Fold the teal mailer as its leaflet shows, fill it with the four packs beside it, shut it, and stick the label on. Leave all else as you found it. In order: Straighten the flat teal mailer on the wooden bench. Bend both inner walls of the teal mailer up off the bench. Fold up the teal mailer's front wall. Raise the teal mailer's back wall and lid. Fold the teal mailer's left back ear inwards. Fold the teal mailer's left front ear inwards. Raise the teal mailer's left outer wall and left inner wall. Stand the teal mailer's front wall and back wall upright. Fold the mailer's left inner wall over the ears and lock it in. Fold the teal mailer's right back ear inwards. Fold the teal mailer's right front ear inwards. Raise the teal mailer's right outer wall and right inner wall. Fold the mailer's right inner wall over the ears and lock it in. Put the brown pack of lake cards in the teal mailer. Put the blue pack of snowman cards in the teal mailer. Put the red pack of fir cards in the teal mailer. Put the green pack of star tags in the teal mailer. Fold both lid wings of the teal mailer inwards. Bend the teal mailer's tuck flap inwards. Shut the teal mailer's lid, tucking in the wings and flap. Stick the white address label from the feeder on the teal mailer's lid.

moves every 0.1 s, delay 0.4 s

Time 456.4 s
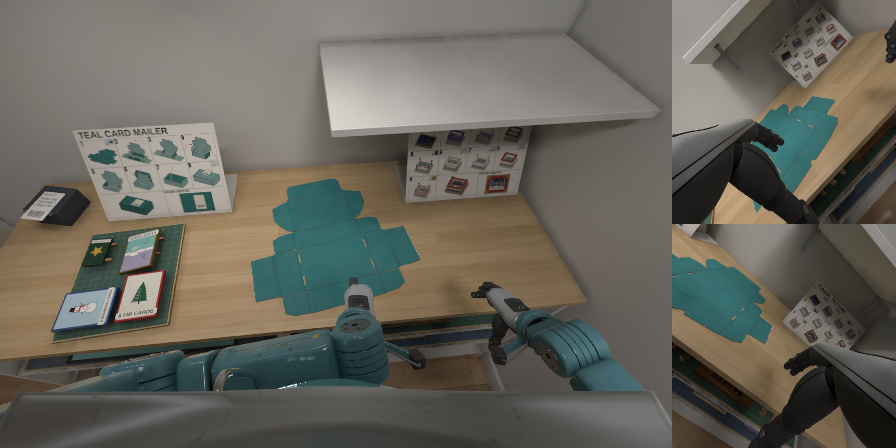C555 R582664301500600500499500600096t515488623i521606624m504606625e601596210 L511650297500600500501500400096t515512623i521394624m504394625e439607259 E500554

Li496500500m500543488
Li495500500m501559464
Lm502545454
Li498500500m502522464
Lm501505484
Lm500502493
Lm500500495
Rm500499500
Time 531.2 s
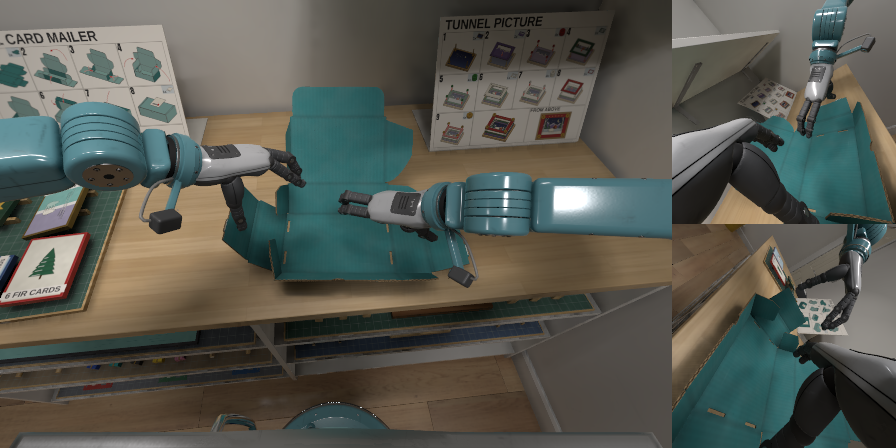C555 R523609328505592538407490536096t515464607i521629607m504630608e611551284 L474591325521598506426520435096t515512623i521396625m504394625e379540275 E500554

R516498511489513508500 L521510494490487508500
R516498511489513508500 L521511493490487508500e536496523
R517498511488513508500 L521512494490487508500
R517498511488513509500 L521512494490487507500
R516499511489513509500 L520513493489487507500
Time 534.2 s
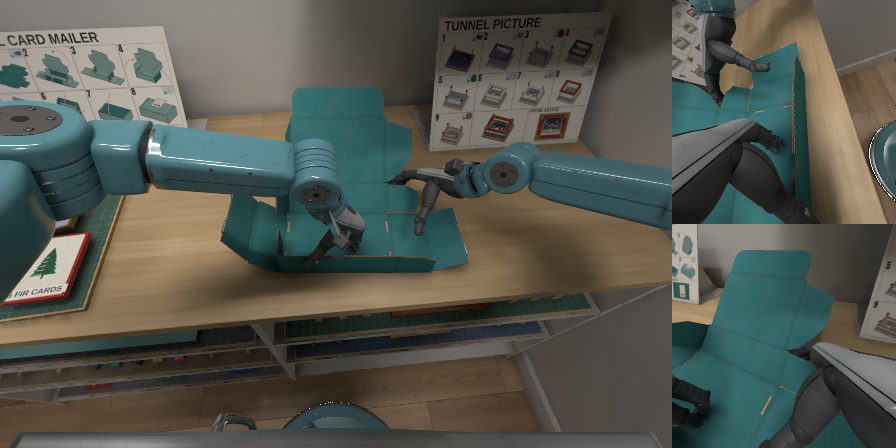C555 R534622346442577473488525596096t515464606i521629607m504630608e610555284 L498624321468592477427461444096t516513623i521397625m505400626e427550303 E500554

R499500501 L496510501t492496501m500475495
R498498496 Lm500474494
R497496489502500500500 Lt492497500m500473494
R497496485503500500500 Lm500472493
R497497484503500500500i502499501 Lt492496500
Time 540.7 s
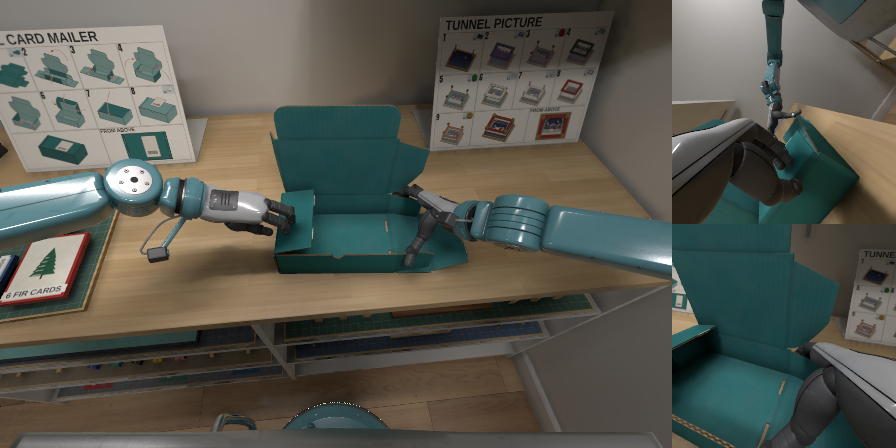C555 R530621332441580496501506600096t515463606i521630607m504630608e618561272 L472611326540589523408540504022t515473624i521438624m504433625e381557273 E500554

L501521501500497512500i500501500
L500521501500498510500i499502500
L500519501500498508500i499503500
L500512501i499504499m499501500
hold
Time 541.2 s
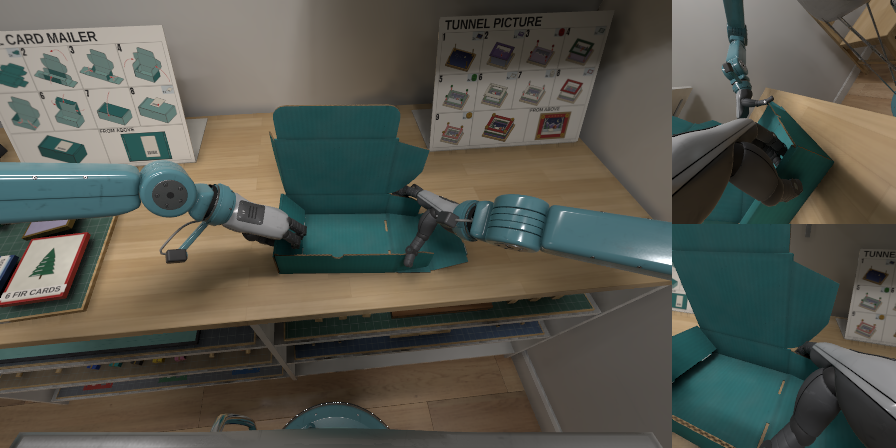C555 R530621332441580496501506600096t515463606i521630607m504630608e617561272 L473620324513596524401512506027t515473624i522429626m504433625e387546284 E500554

Ri499499502 Li500504499
hold
Lm501500500
Ri500497501 Lt500496500i500501500m501505500
L498500500500501498500i500499500
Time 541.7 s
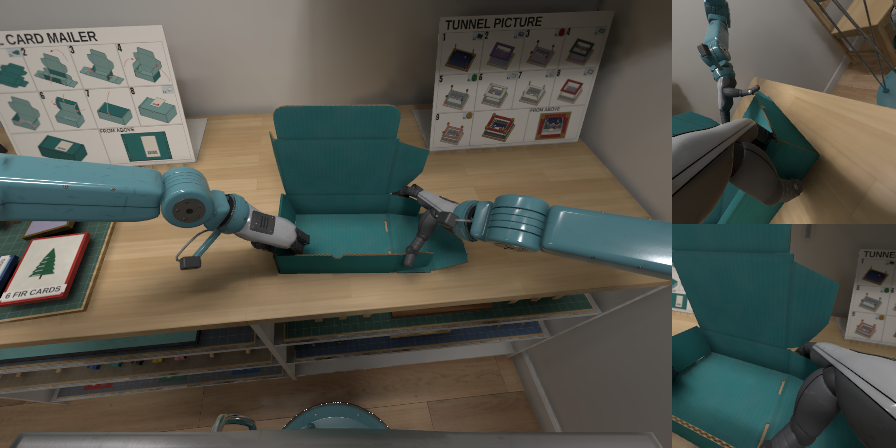C555 R530621332441580496501506600096t515463606i521630607m504630608e618561272 L473627325502597524400501504026t515473624i521432625m504433625e393545288 E500554

L497499500500502496500t500496500m500502500
Rt497503502 L496499500500502496500t500496500m500499500
L496499500500502496500t500496500m500499499
L497499500500502496500t499496500
L497499500500502496500t499496500
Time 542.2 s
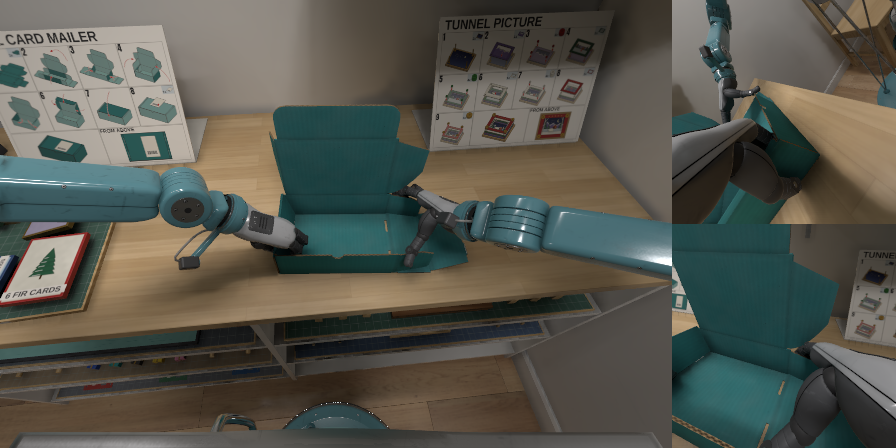C555 R530621332441580496501506600096t515463606i521630607m504630608e618561272 L473627325504597524400503505022t516470624i521432625m504435626e392545288 E500554

L496499500500502497500t500496500
L497499500499502497500t500496500m500501500
Lt500500499
R506498500 L499500500500500500500t501491496i500509498m500505498
R516484501 Lt502481492i499516496m500509497
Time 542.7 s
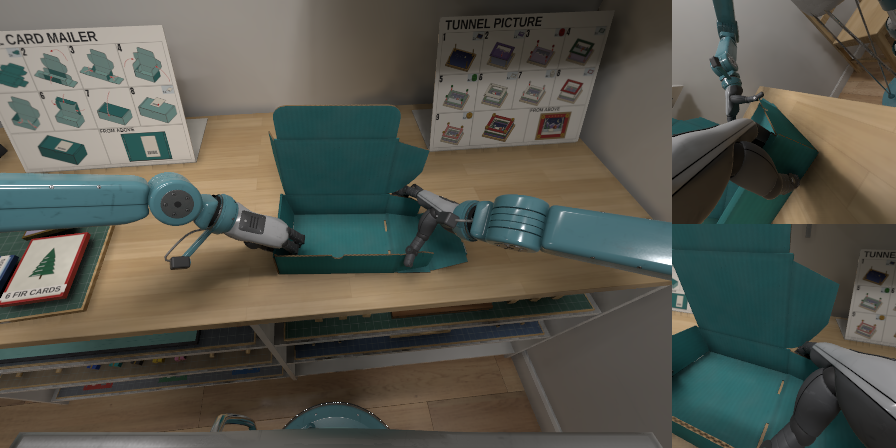C555 R530621332441580496500506600096t515463606i521630607m504630608e618561272 L472626324512596524401510509019t515465624i521430626m504432626e389549284 E500554

R524471502 Lt503474489i499520494m500511496
R527465502t501499500i500501500
R521472501t502498499i500501499 Lt503478490
R510486501t503498498i500501499 Lm501509497
R502497500
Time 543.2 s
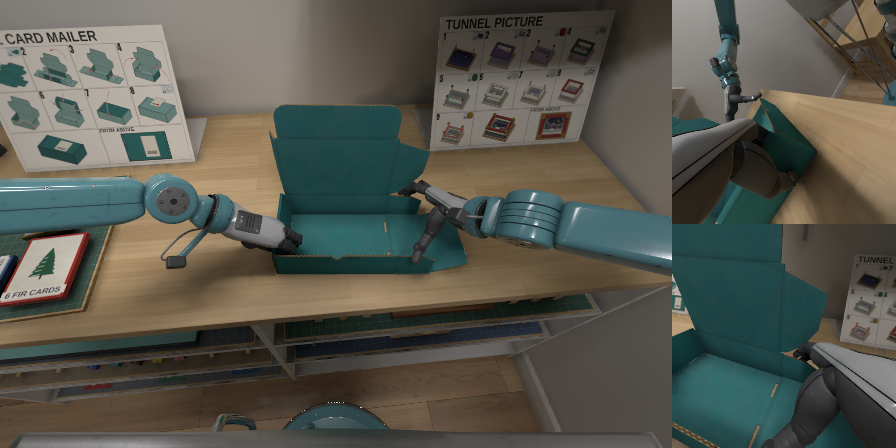C555 R534616332441581497501505600096t513466608i521628608m504630608e620559270 L471626324514596523401511510012t515461623i521433625m504435625e388550282 E500554

Lt503480491
hold
hold
hold
R501500499 L501500499
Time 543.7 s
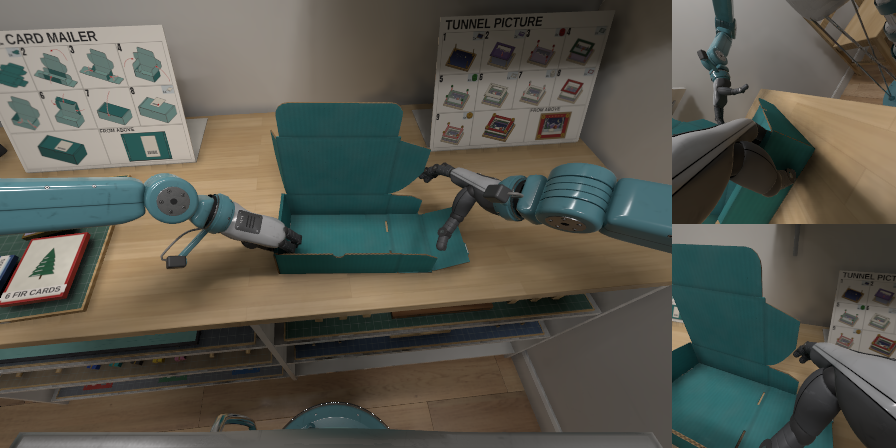C555 R541607333441581497501504600096t515464606i521629607m504630608e625551265 L471626324514596523401512510008t515458622i521434625m505436625e388550283 E500554

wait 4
Rt516509507i501503499m500502500
Rt548539510i502505497m500506501
Rt565574498i504508495m500516498
Rt551600475i504509493m500521493
Rt506603460m501513496
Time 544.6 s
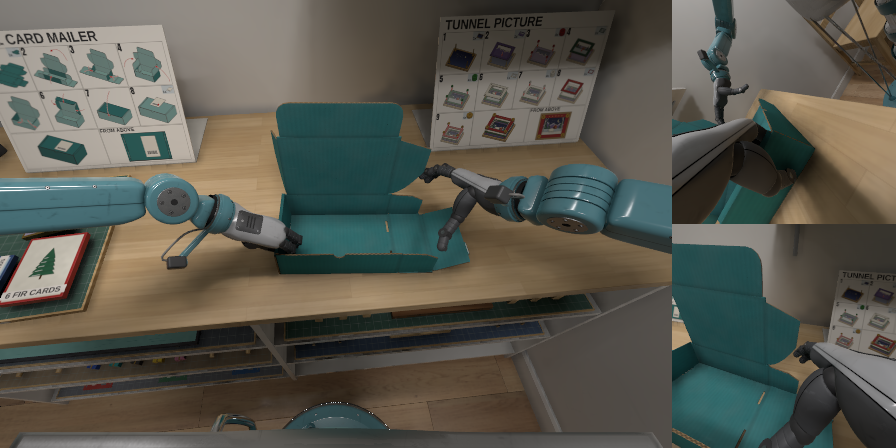C555 R541607332441581497501504600096t515464606i521629607m504630608e625551265 L471626324514596524401512510008t515458622i521435625m505436625e388550283 E500554

Rt479573467i502504496
Rt471540482i501502498m500501500
Rt485510499i498495506m500493506
Rt491490509i491465525m499455522
Rt487473514i490432530m500409507
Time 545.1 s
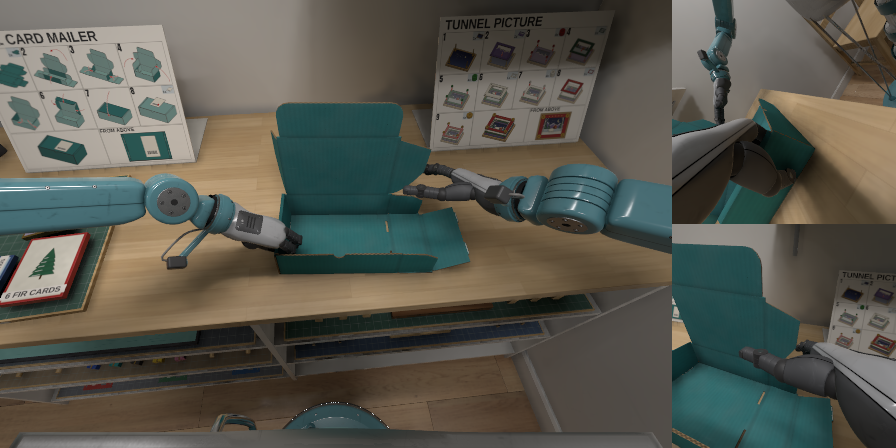C555 R541607332441581497501504600083t587546600i525639601m504650604e625551265 L471626324514596524401512510008t515458622i521435625m505436625e388550283 E500554

Rt476460509i495415518m502404469
Rt466454496i499441505m502437451
Ri500472497m502478462
Rt486481495i499491498
Rt494495497i500496499m500499495
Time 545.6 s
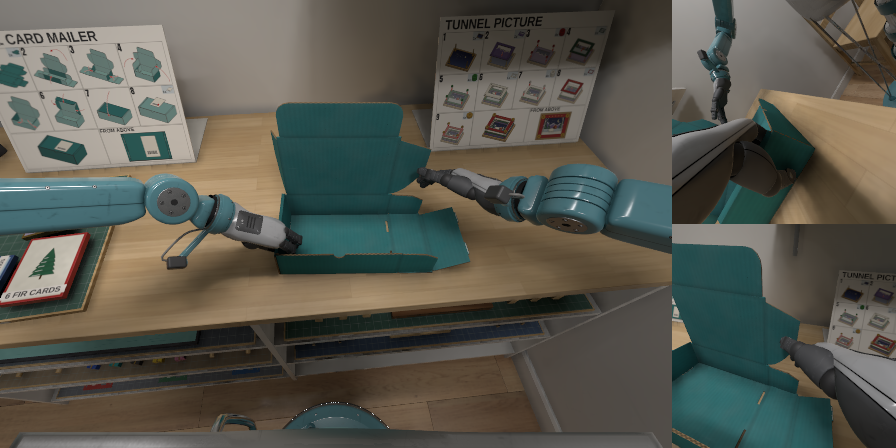C555 R541607332441581497501504600003t556591585i518612621m504607625e625551265 L471626324514596524401512510008t515458622i521435625m505436625e388550283 E500554

R498499500501499500500t498498499i500496499 Lt503481492i500516495m500509496
R486493498504494497500t497498499m500500499
R474486496508489494500t498498499
R467481495510486493500e490496518
R466481495511486494500e488495520
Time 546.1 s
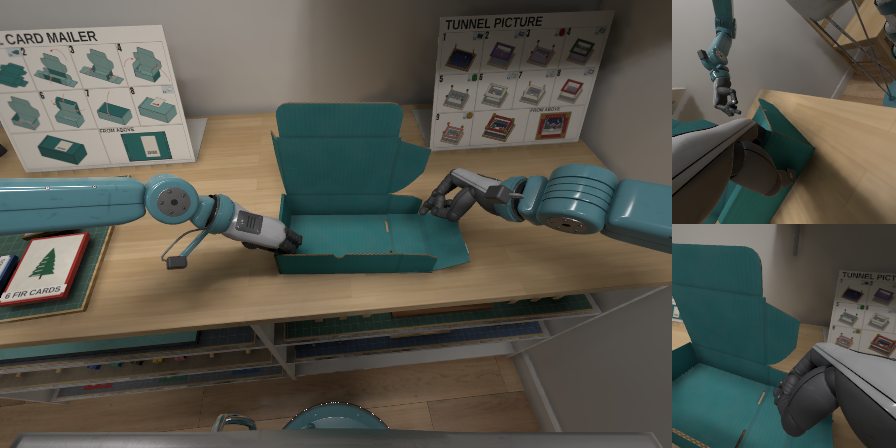C555 R541607332441581497501504600000t524546581i517551625m506543575e625551265 L471626324514596524401511510008t515458622i521435625m505436625e388550283 E500554

R466485496511486494500
R467489498510486493500
R466492501510486493500
R465496503511486493500
R464501504511486494500
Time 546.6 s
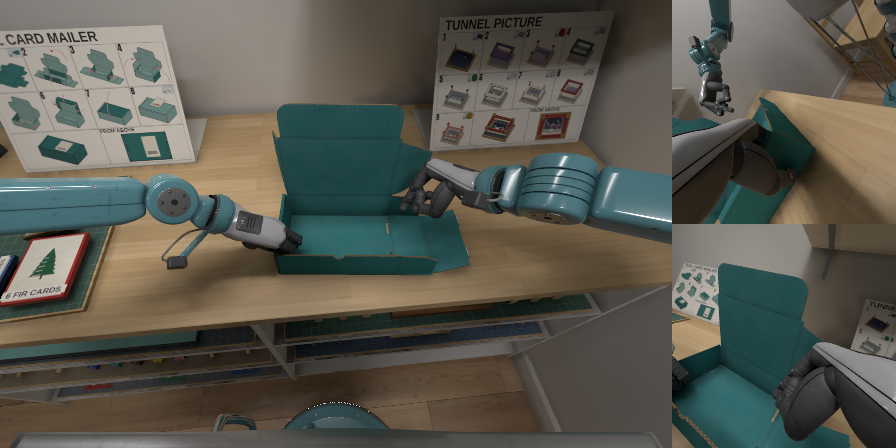C555 R531601331448585498485493599000t521544580i517548625m506543574e621550272 L471626324513596524401511510008t515458623i522435625m505436625e388550283 E500554

R464505506511486494500
R464506507511486493500e470500524
R463506507511486493500e469497523
R463506506510486493500
R464506506510486494500
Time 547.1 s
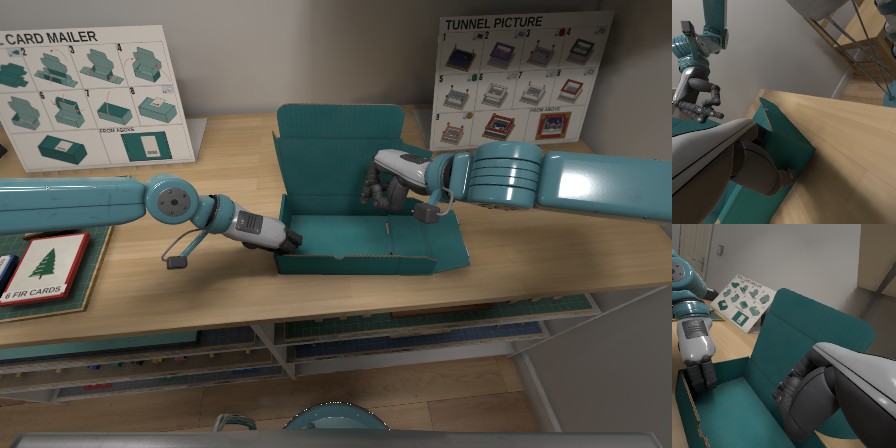C555 R511597331460591504456477587000t521544580i517548625m506543574e610551285 L471626324513596523401511510007t515458623i522435625m505436625e388550283 E500554

R464505506511486494500
R464506506511486493500
R465507506511487493500
R467510506510488494500e465494512
R475516503506492497500e473503507
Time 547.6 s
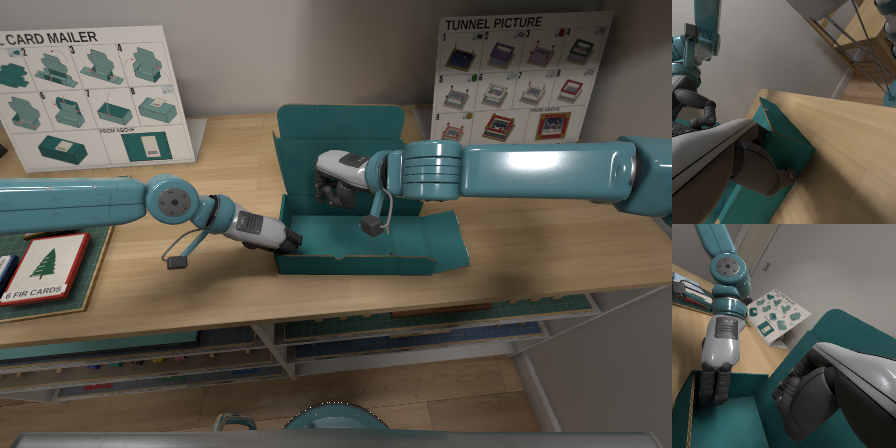C555 R492601335469594513432469567000t521544580i517548625m506543574e593551296 L471626324513596524401511510007t515458623i522435625m505436625e388550283 E500554

R483519501 Lt504481491i499515494
R492514500
R497505500
hold
hold
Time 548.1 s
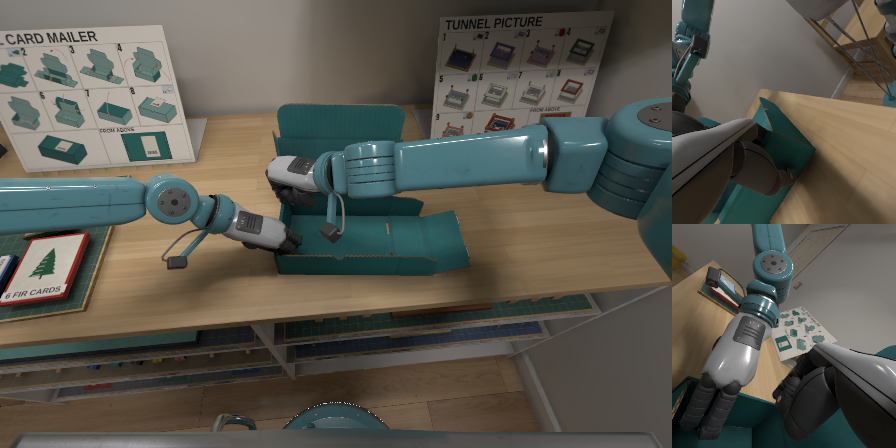C555 R475606338475594523416467544000t521544580i517548625m506543574e576549303 L471626324513596523401511510007t515458623i522435625m505436625e388550283 E500554

hold
hold
R501505500500501500500 Lt503488495i499511496m500506497
R502510500 Lt503492498i499508498m499505498
R503512500500501500500 Lt502495498i499506498m499503498
R503511500 Lt502496499i499505499
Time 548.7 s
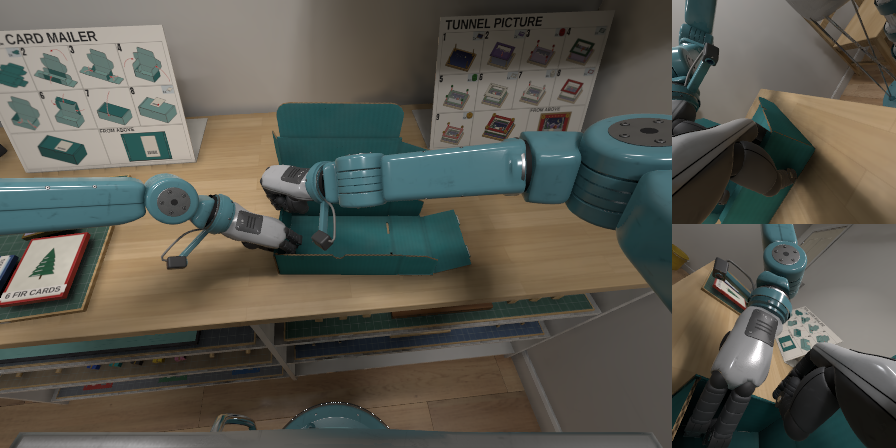C555 R472610338475594524416467544000t521544580i517548625m506543574e573552303 L471626324513596524401511510007t515458623i522435624m505436625e388550283 E500554

R504510500 L501501499500500502500t501497499i500503499m500502499
R505507501i500498499 L502501499500499504500t500497499i500502499e507488509
R503498502i501497499 L503501499500499505500t500498499m501501499
R501491502 L503502499500499505500t500497499
R499490501i501497499 L502502498500499506500m500502499
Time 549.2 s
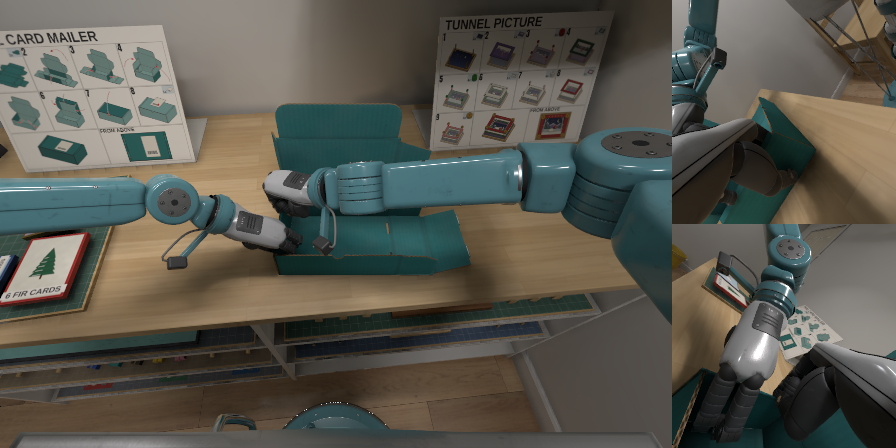C555 R473613338474594524417466544000t521544580i517550625m506543574e574556302 L471626324513596524401511510009t516460623i521435625m504436624e388550283 E500554

Ri500499500 L502503498501499505500t500494499i500503500
L502503499500500503500t501493498i500504500
Ri499501500 L501502500500500501500m500502500
Lt501494498i500503499
Lt501496498i500502499m500501500
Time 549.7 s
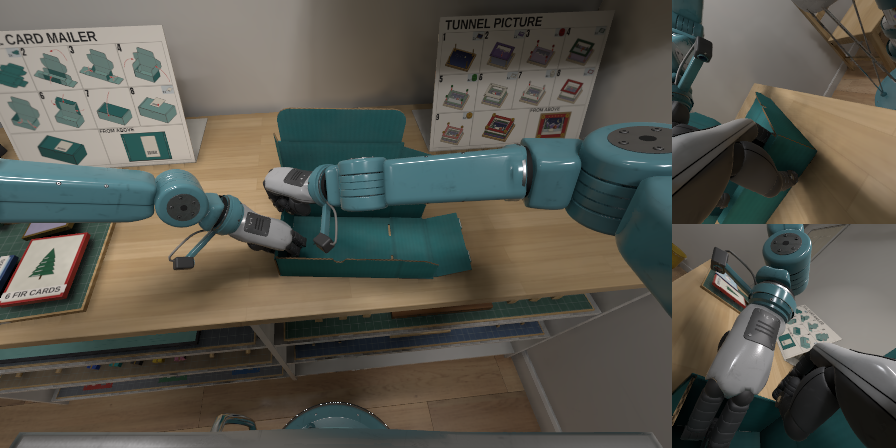C555 R473610338475594524417467545000t521544580i518547624m506543574e574554302 L472627323505597524400503508010t515461624i521435624m504436624e392545287 E500554

Ri500499500 Lt501497499i500501499
Ri500500501
L500500500t501490497i500505499m500502500
L499499500500501498500t502480492i499511497m501505498
L499499500500501496500t503475489i499515495m501507497
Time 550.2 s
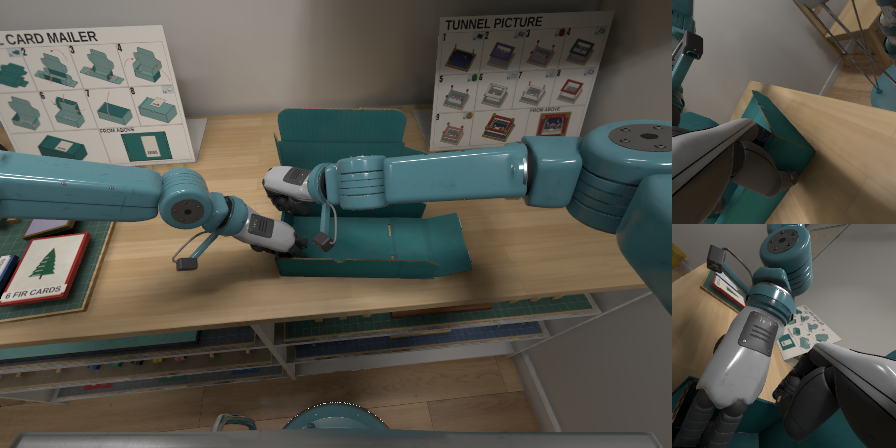C555 R473610338475594524417467545000t521544580i517548624m506543574e574554302 L473627323502597525400500508010t515461624i521436624m504437624e393543289 E500554

L499498501500501495500t502485494i499510497m501505498
L499498500499501496500t501489495m500505498
L498497500499501496500t501489496
L499498500500501496500
L499498500500501496500
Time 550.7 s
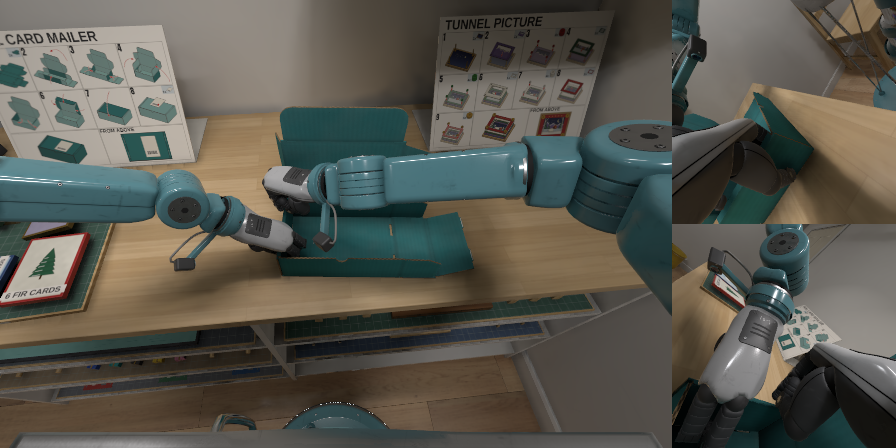C555 R473610338475594524417467545000t521544580i517547624m506543574e574554302 L472627323505597525400503509005t515457622i521437624m504438624e392544287 E500554

L499498500500501497500
hold
L500500500500500499500
L500500500
hold
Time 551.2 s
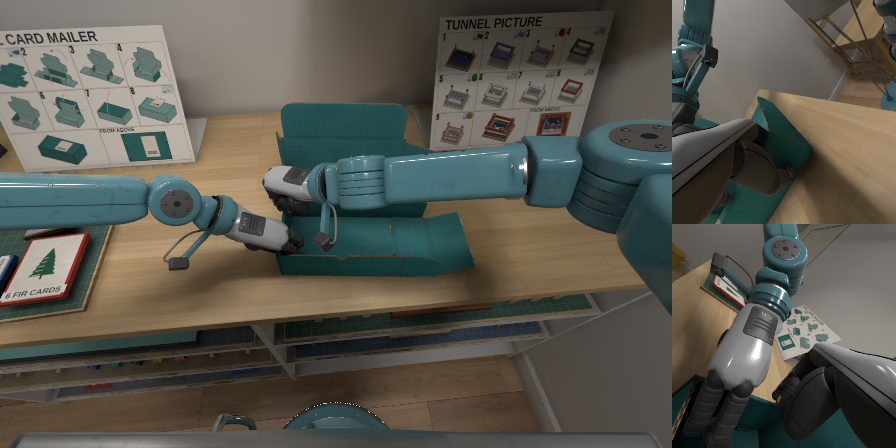C555 R473610338475594524417467545000t521544580i517547624m506543574e574554302 L472626323513596523401511511005t515457623i520437624m504437624e389548284 E500554

Lt501494498i500505499m500503499
Lt501500500i500501500m500501500
Lt500501500i500499500m500499500
hold
L501501500500500501500
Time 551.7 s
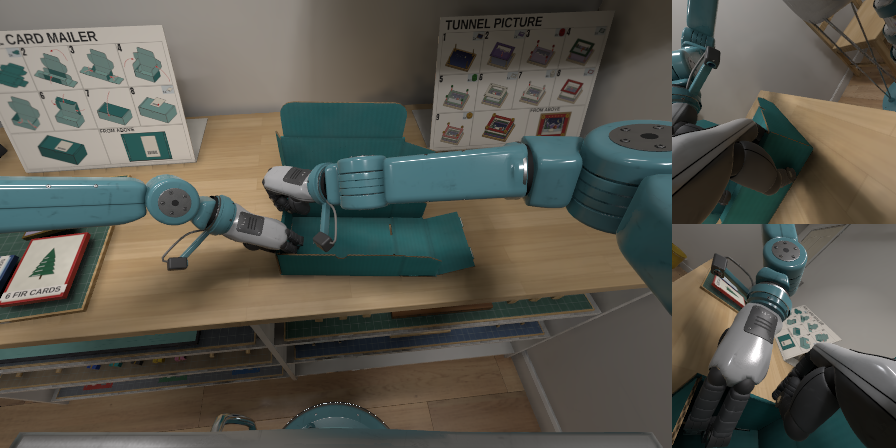C555 R473610338475594524417467545000t521544580i517547624m506543574e574554302 L472626323514596523401512511005t515457623i520437624m504437624e388549283 E500554

L503502500500499504500
L504502499500499505500
L505502499500499505500e511485512
L504503499501499505500t500497499i500502499m500501499
L504503500501499506500
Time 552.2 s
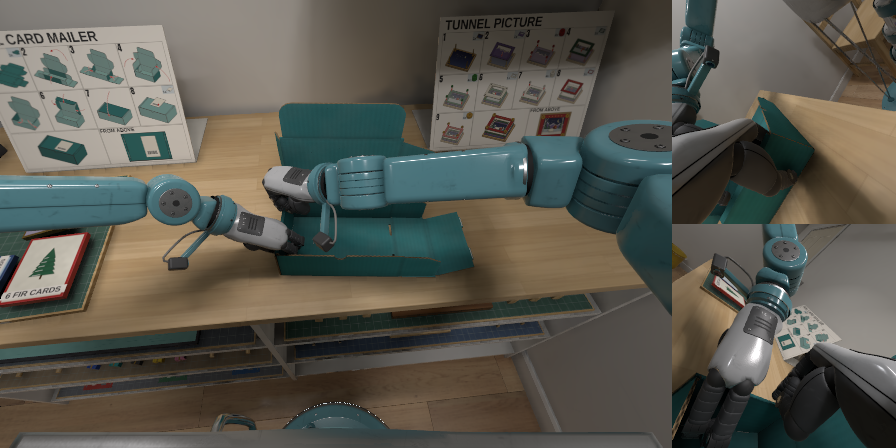C555 R473610338475594524417467545000t521544580i517547624m506543574e574554302 L472626323513596523401511511010t515460623i521434625m504435625e388549284 E500554

L504502499
L502501499500500502500t500496499
Li500502500
Lt500496498
Lt500496498
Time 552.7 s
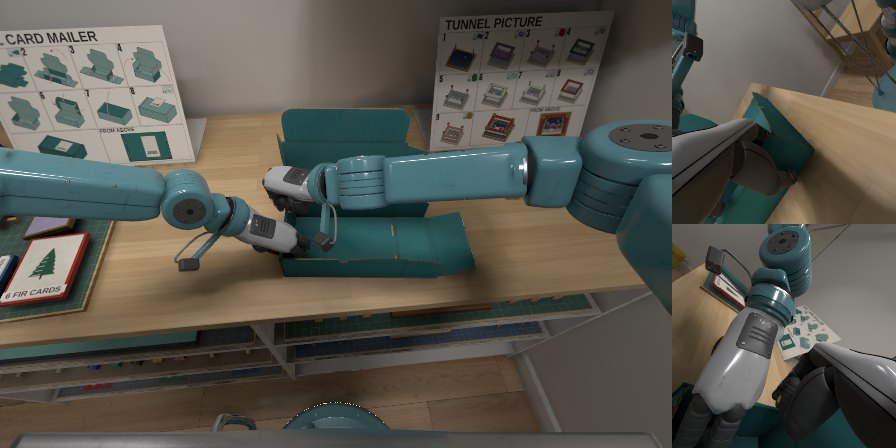C555 R473610338475594524417467545000t521544580i517547624m506543574e574554302 L474627323503597524400501509010t515460623i521435624m504436624e394542290 E500554

L500500500500500499500t501496499m500500501
L499499500500500498500t502490497i500506499m500502500
L498498501500501496500t502485494i500510497m500504499
L498498501500501496500
L498498500499501496500i500510497m500505499
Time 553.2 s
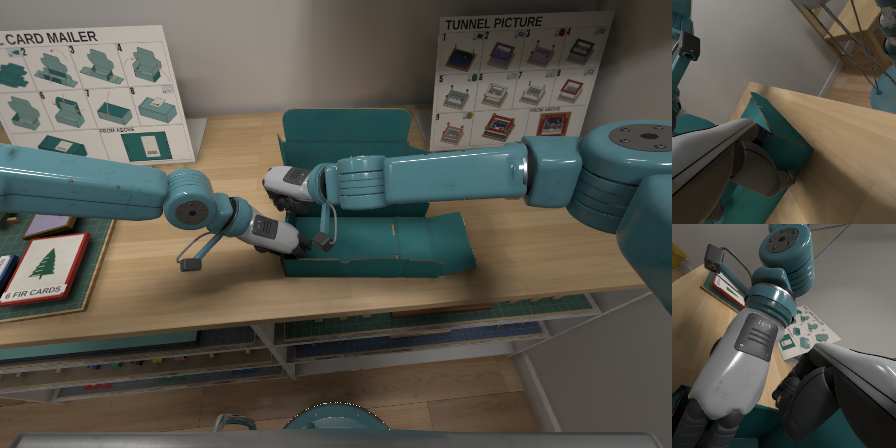C555 R473610338475594524417467545000t521544580i517547624m506543574e574554302 L474628323502597524400500509009t515459623i521435625m504436624e395542290 E500554

L498498500499501496500m501505498
L499498500500501496500
L498498500500501496500
L498499500500501497500
L499499500
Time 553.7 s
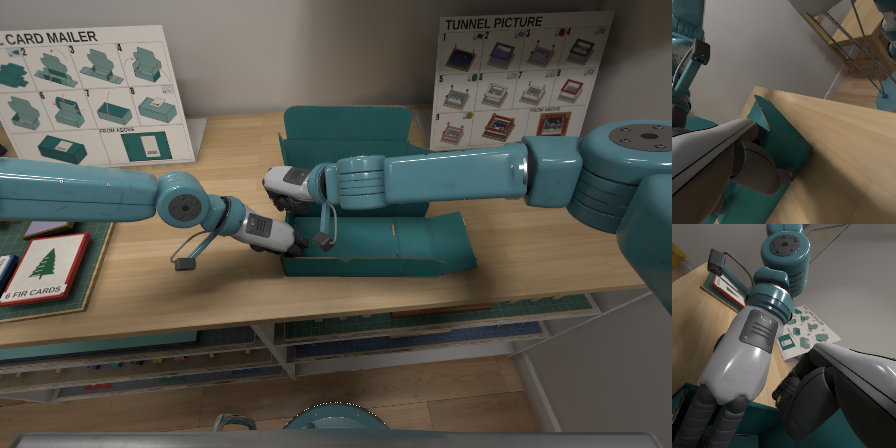C555 R473610338475594524417467545000t521544580i517547624m506543574e574554302 L474627323509597523401507510004t515456622i521436624m504437624e392544288 E500554

hold
hold
hold
Lt501494498i500505499m500502499
Lt500501500i500501500m500501500
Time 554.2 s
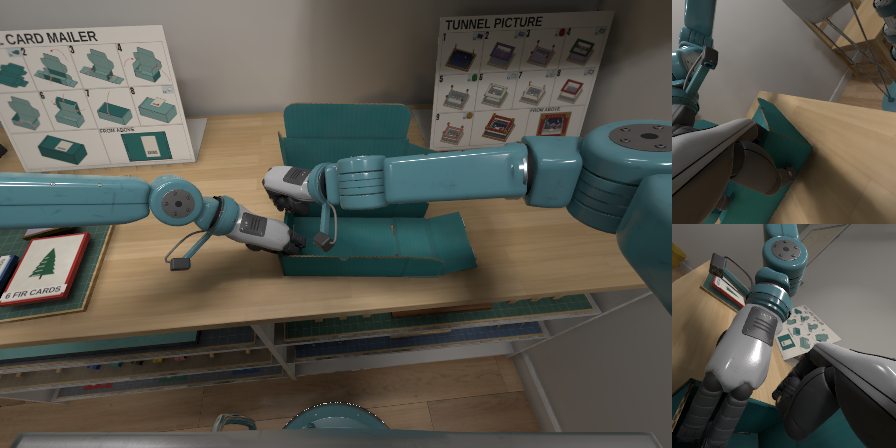C555 R473610338475594524417467545000t521544580i517547624m506543574e574554302 L473626323514596523401511511004t516456622i521436624m505437624e389548285 E500554

Li500499500m500499500
Lt500501500
L501501500500500501500
L503502499500499503500
L505502499500499505500t500498499
L505502499500499505500e513484513
L504503499500499505500t500497498e513485512
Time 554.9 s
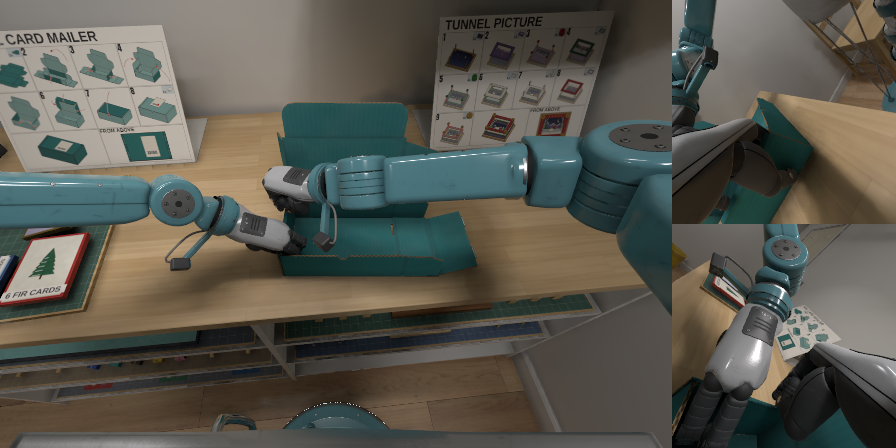C555 R473610338475594524417467545000t521544580i517547624m506543574e574554302 L473626323514596523401511511009t516459623i521434625m505435625e389548285 E500554

L504503499501499505500i500502499e512489510
L504502499501499504500t499496498e508495506
L502500500500499502500t499496499
hold
Lt500505502i500499501m499499501
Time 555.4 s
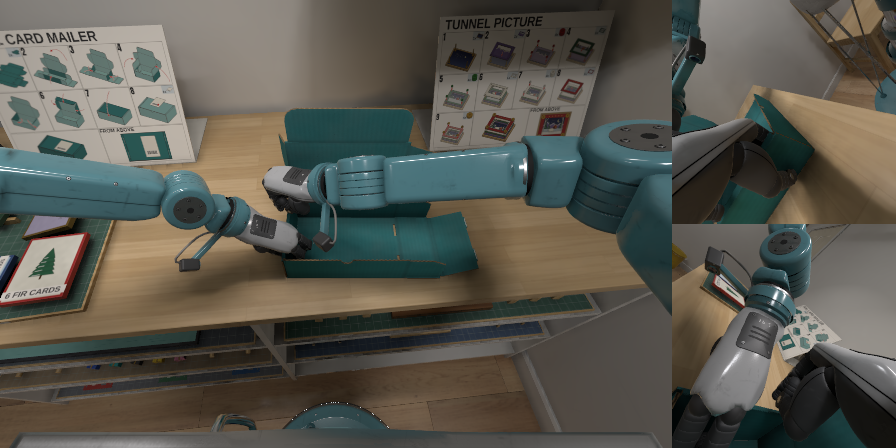C555 R473610338475594524417467545000t521544580i517547624m506543574e574554302 L475627322505597524400503510010t516459622i521434625m505435624e394542290 E500554

Lt500502501i499501500m499500500
Lt501496498i499505499m500503499
L498499500500501498500t502484493i499512497m500506498
L498499500500501496500t503478489i500515495m500507497
L498498500500501496500t502480491m500506498
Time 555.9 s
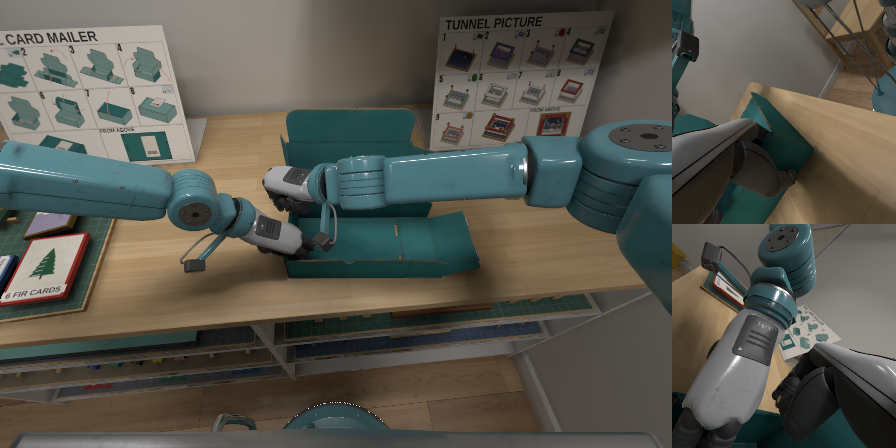C555 R473610338475594524417467545000t521544580i517547624m506543574e574554302 L476628322502597524400500508012t515460623i521433625m504435625e396541291 E500554

L498497501500501496500i500513495m500506498
L498498500499501496500
L498498500499501496500i499514495m501507498
L498498499500501496500t502482492
L499498500500501497500
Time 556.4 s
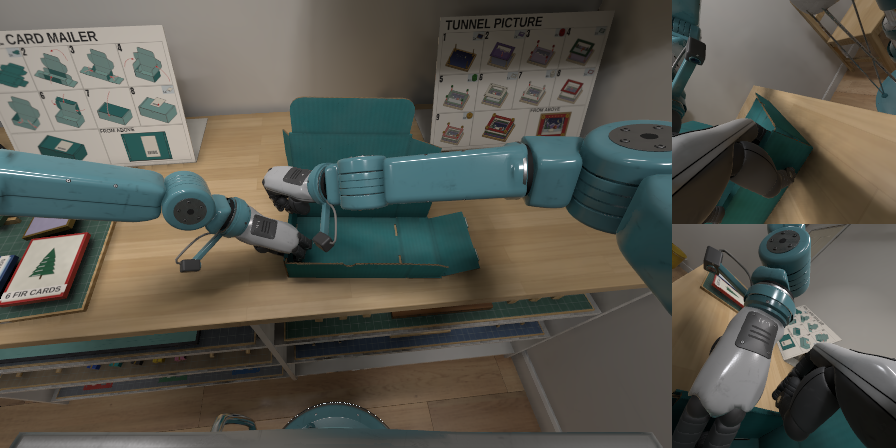C555 R473610338475594524417467545000t521544580i517547624m506543574e574554302 L475627322507597524401505510004t516456621i521437624m504438624e394543289 E500554

hold
L500500500500500499500i499515495m500508497
hold
hold
Lt501491496i500508497m500504498
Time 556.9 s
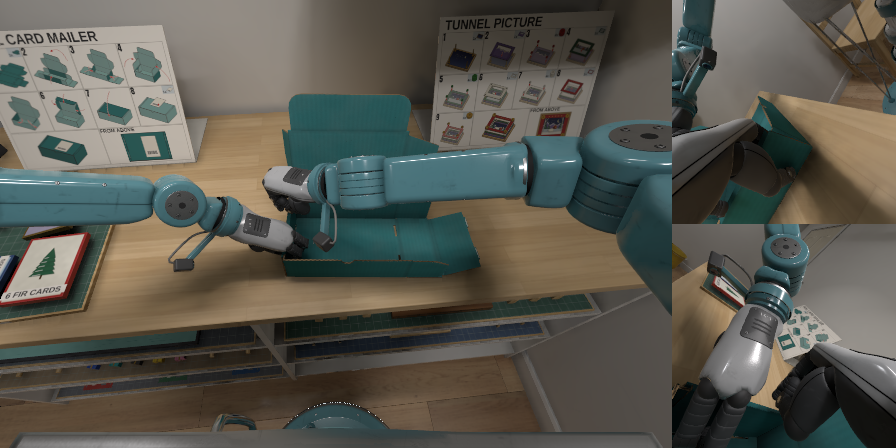C555 R473610338475594524417467545000t521544580i517547624m506543574e574554302 L475626322514596523401511512003t516456621i521437624m505438625e390547286 E500554

Lt501500500i501500500m501500500
Lt500501500i500499500m500499500
Li500499500m500499500
L501501500500500501500
L503502500500499504500
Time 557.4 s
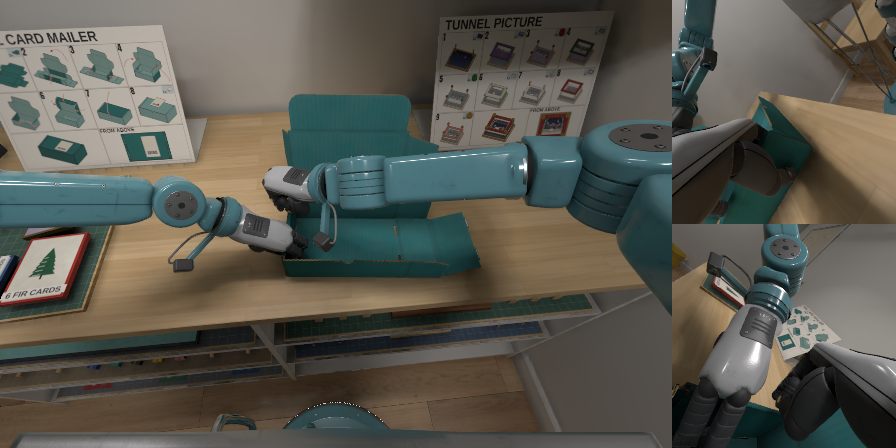C555 R473610338475594524417467545000t521544580i517547624m506543574e574554302 L475626322514596523401512511004t516456622i521437624m504438625e390548285 E500554

L505502499500498505500
L505502499500498505500t500498499i500502499
L504503498500499505500
L504503499501499506500t500497499m500502499e510493508
L504502499i500502499e508496506
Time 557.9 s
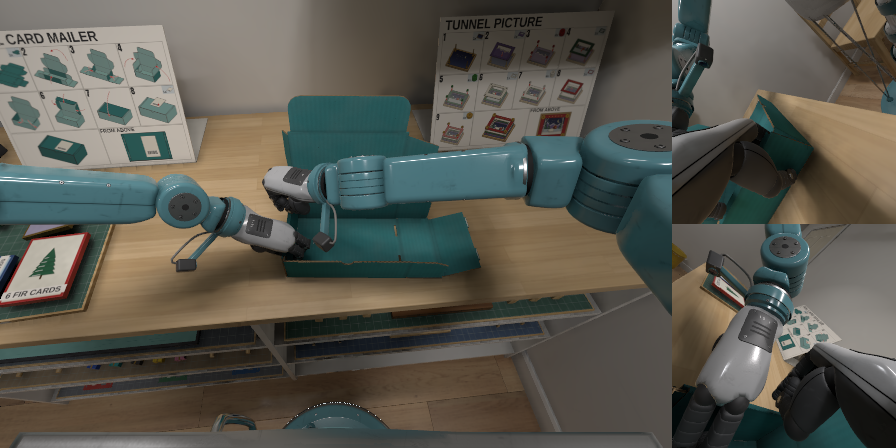C555 R473610338475594524417467545000t521544580i517547624m506543574e574554302 L475626322512597523401509511009t516458622i521434625m505435625e391546287 E500554

L503500500500499502500i500503499e504498503
Lt500496498
L500500500500500500500
Lt500495498i500503500
Lt499506502i500497501m499500500
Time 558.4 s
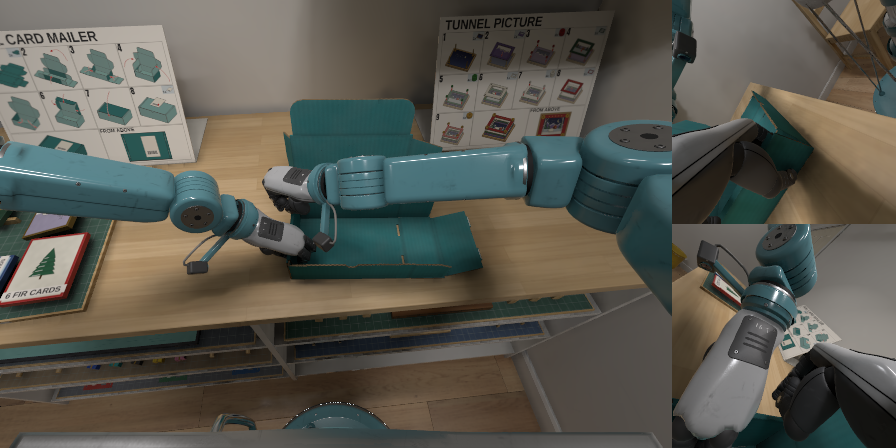C555 R473610338475594524417467545000t521544580i517547624m506543574e574554302 L477628322503597524400500509008t516459622i521435624m505436625e397541292 E500554

L499499500500500499500t500500501i500501500m500502499
L498499500500501498500t501491497i500507498m500504499
L498499500500501497500t503478490i499515495m500508497
L498498501500501496500t503478490
L498497501500501495500t502481491i499513496m500508497
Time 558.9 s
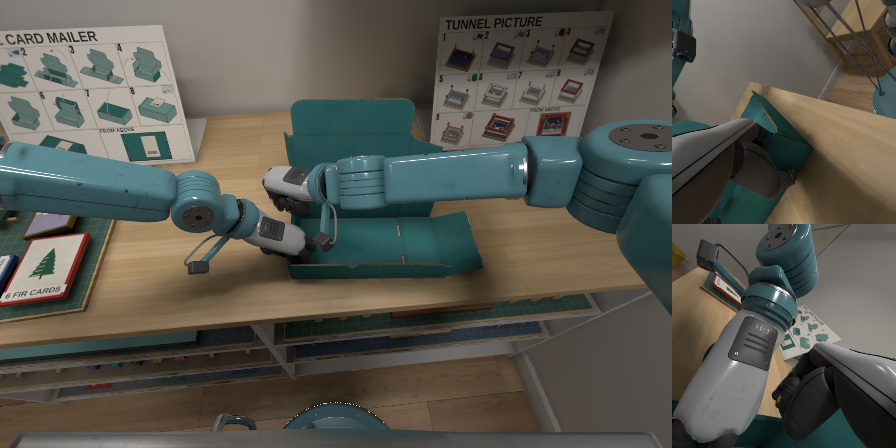C555 R473610338475594524417467545000t521544580i517547624m506543574e574554302 L477628322502597524400500508010t516460622i521434625m504436625e397541292 E500554

L498498500500501496500t502482492
L498498500499501496500
L499498500499501496500i500514495m501508497
L499498499500501497500t503481491m501509497
hold
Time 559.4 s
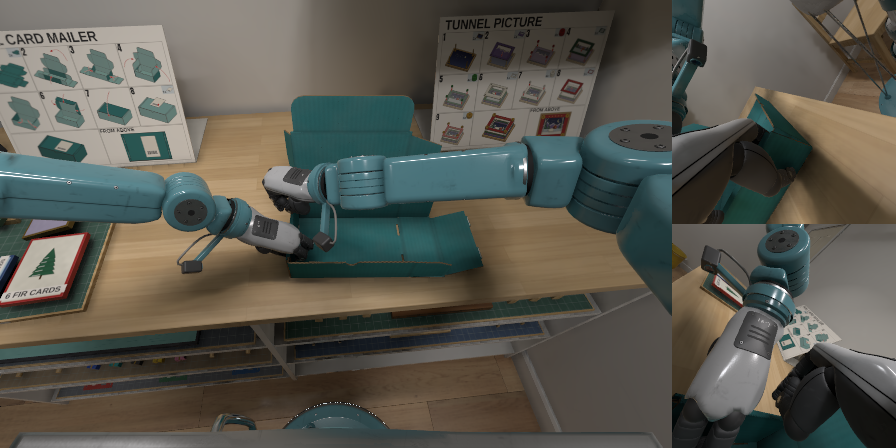C555 R473610338475594524417467545000t521544580i517547624m506543574e574554302 L476627322509597524401507510003t516456621i520437624m504438624e394544289 E500554

hold
L500500500
hold
hold
Lt501490496i500507498m500505498
